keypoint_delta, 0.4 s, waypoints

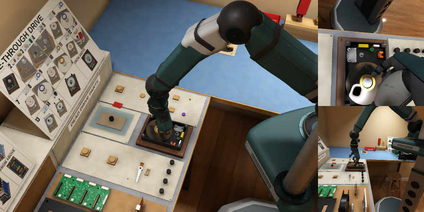R -5 1072 774, -28 80 53, 39 60 -70, 53, tips 15 1 124, 16 95 125, 6 43 74. Base. Camera 1145, 0 79 62, 100 0 0

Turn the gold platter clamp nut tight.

R445501500684501501580496505t500500500i499496500m500500500 B500500500
